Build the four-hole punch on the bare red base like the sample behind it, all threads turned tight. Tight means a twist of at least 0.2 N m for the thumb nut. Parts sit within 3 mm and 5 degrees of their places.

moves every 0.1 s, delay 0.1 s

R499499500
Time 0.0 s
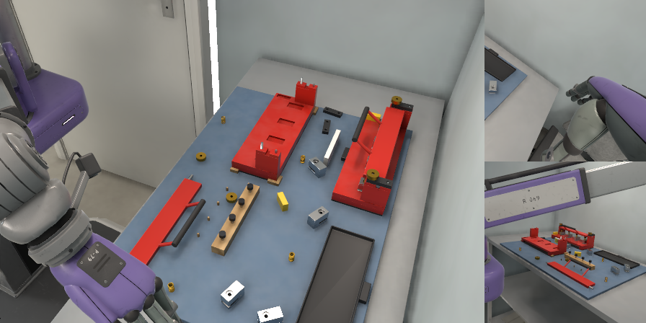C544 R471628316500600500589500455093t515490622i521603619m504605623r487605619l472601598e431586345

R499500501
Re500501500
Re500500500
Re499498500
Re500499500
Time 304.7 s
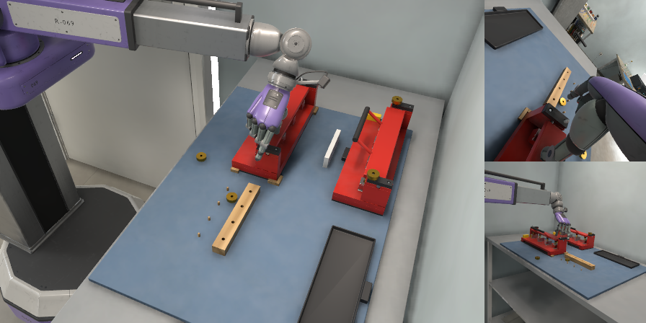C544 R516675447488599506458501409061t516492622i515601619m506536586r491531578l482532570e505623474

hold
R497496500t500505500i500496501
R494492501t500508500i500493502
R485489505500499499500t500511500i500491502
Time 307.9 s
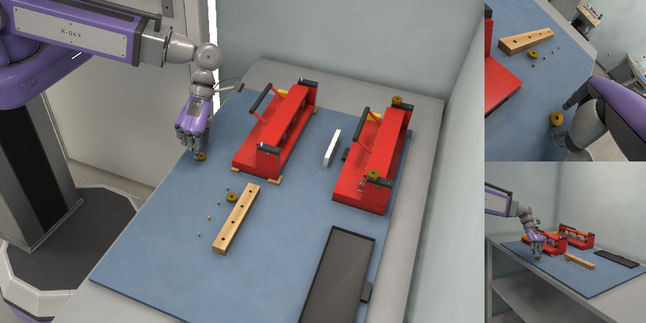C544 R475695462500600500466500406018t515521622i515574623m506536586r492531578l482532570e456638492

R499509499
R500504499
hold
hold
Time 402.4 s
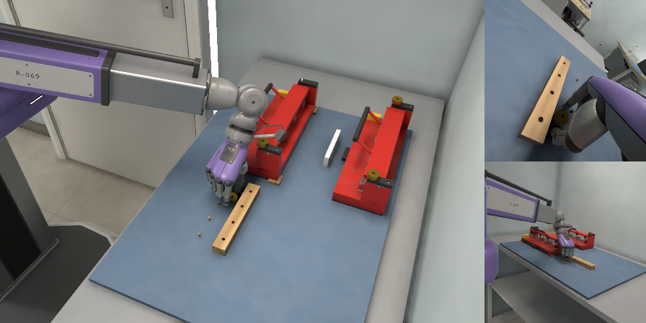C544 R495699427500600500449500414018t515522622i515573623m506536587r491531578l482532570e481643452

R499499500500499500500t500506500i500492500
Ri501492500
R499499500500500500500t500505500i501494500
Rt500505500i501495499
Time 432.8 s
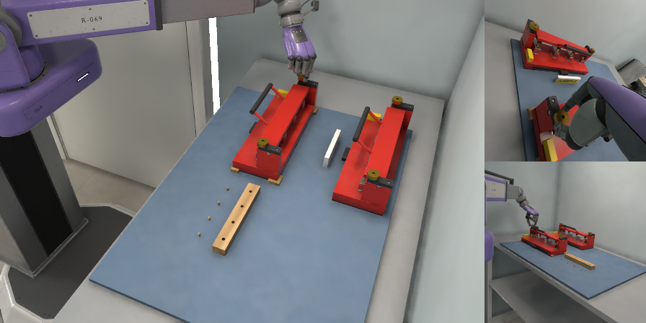C544 R543673516500600502527501404003t515531621i516565622m507532574r492528567l483530558e508621531

R500498500499554502500t504525490i504474492r500500497
R499498500500535502500t505526488i505473491m500501499
R499498500500515501500t505527489i505472491r500500497
Rt505525490i505473492m500500499
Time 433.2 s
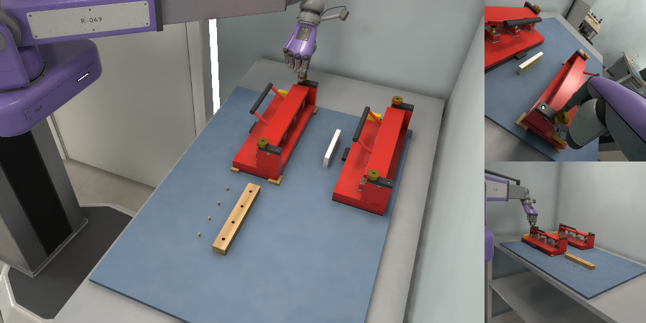C544 R543673516500600501459501409002t514531621i515565623m507532571r492528565l483531557e527622534

Rt504517494i503481495l501500500
Rt502508498i499490498
Rt503504499i497495499r500500499l501500500
Rt501501500i501500500r500500501l500500501
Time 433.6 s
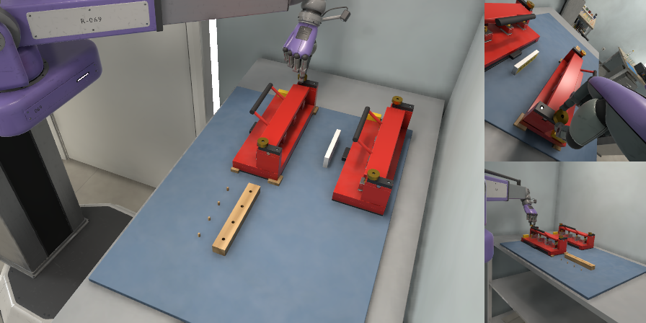C544 R543673517500600500457500410002t514531621i520565623m507532570r492528564l483531556e528622534

R499499500500487500500t500501499
R499499500500465500500t500500499i500501500
R499499499500449499500r500500499
R499499499501443499500t500499500i500501500
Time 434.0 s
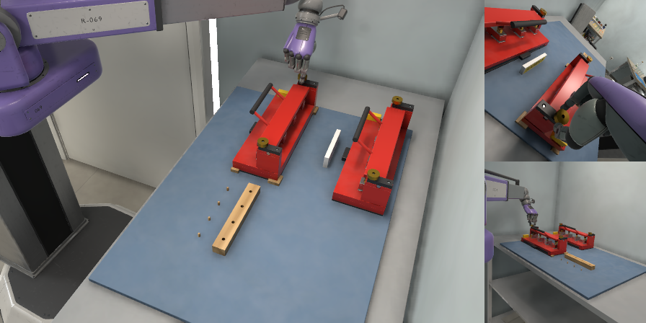C544 R543673517499600501476501403005t515530621i518568623m507532570r493528565l483531557e523622535

R498499499500442499500t500495500i500504500m500500501r499500500
R498498499500441499500t500492500i499506500m500501508r499501506l500500502
R498498499501442499500t500494501i498504500m500501511l500500508
R499499499501442498500i498501500m500502511l500500508
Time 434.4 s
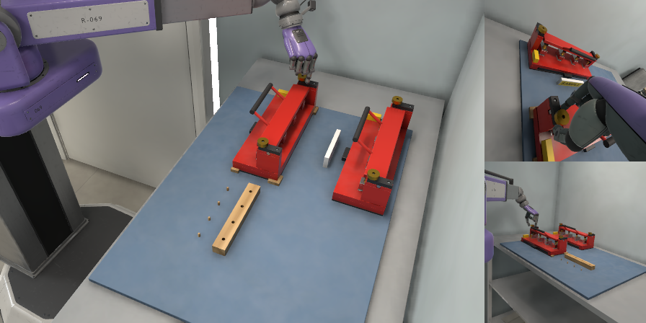C544 R543673516499600500554501416012t515525621i518572623m507532572r492529566l483531557e502621528

R499499499501442498500m499503509r500501504l499501509
R499499499501442498500i499499500m500501503r500501503
R499499498501442499500m500502504r500501503l500502505
R499499498501442499500r500501503
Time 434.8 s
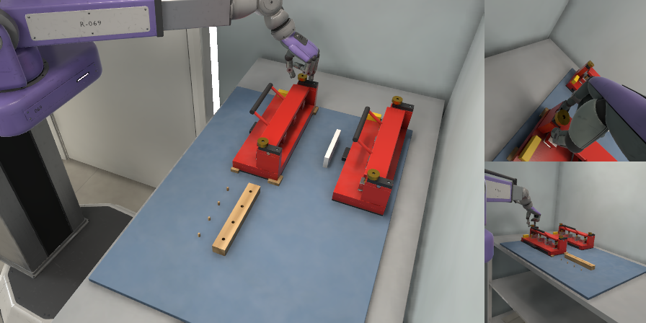C544 R543673517498600500596502471017t515522622i516573623m506535584r492530573l482531566e491621511

R500498498502442499500r499501503l500501502
R501498499502442499500
R500499499502442499500l500500501
R500499499502442500500l501500501
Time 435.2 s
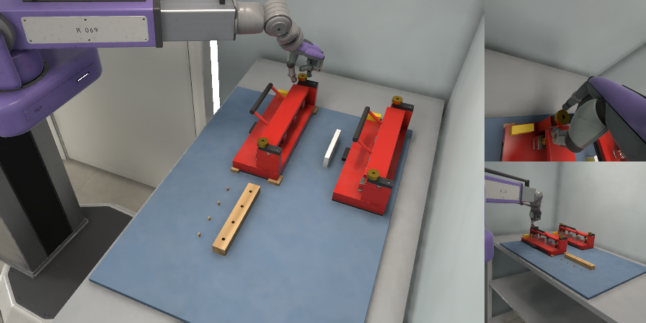C544 R543673516499600499581501558017t515522622i515572623m507536586r491531577l481532569e498621493

R500498499502454500500
R500498499502475500500
hold
hold
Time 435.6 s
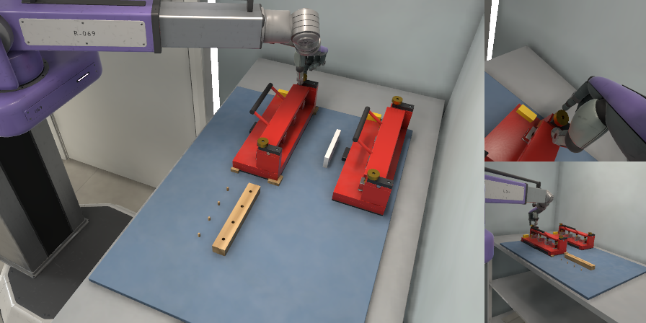C544 R543673516501600500533500595017t515522622i515572623m507536587r491532578l482532570e512622486

hold
Rt500503500i500493500
R499499500500501500500t500506500
R499499500500502500500
R499498499500502500500t500505500
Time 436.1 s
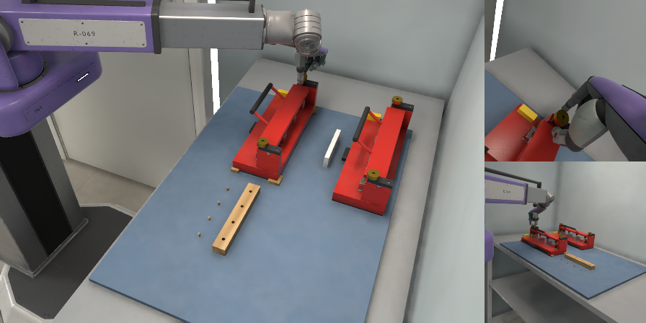C544 R543673516500600501532499595012t515524622i515567623m507536587r491532578l482532570e512622486

R499498499t501507498i501491499m500500499r500499499l501500500
R499499499500505500500t502515495i503482496m500498496r501499496l501499497
R499499500500524500500t502517493i503479494l502499496
R498499499500544501500t501513495i502484496m500498496r500499496
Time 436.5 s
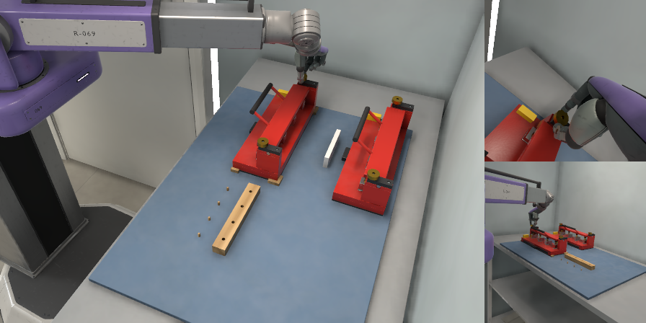C544 R543673516500600501536499593005t515529622i516565623m507536585r491531577l482532569e512622486

R497499499500555500500t501510496i501488497m500498496r500499496l502500496
R498499499499557500500t502514495i502483496m500498496r500499496l501499496
R498498500499557500500t504522491i505474491m500499496r500499496l501499496
R498498500499557500500t504523491i505471490m500499496r500499496l501500496
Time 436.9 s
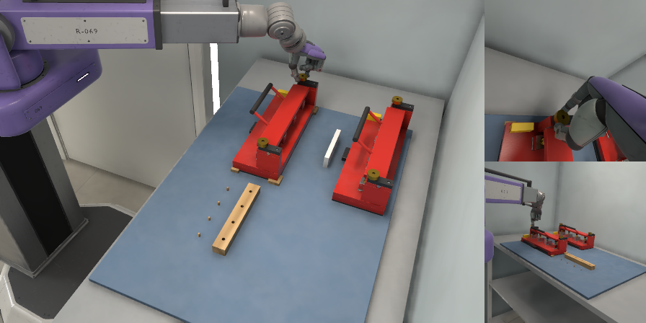C544 R543674516498600501587501549003t514530621i515565623m507533580r492530572l483531564e496622494

R498499501499557499500t504518493i502476492m500499496r500499496l501500497
R498499502499557500500t507519493i498476492m500499496r500499496l501500497
R498499501499558500500i500477492m500499496r500499496l500500498
R498499501498558500500t508518493i500477493m500500497r500500496
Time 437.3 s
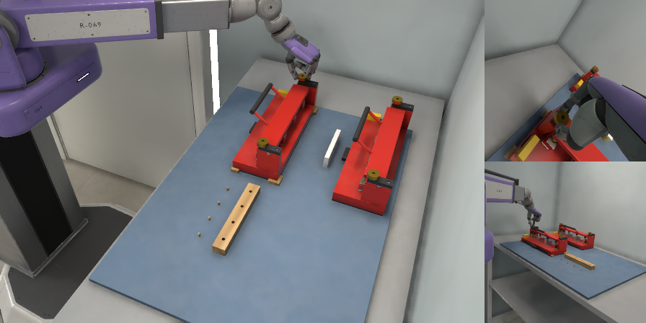C544 R543674516499600502596502472002t512531621i519564623m507532575r492529568l484530559e491621512

R499499501498558501500t507515495i500481495m500500497l500501499
R499499501499559501500t505512496i502484496m500501498r500500497
R499499501499559501500t503508498i501490498m500501498r500500497
R499499502499557501500t502505499i501493499
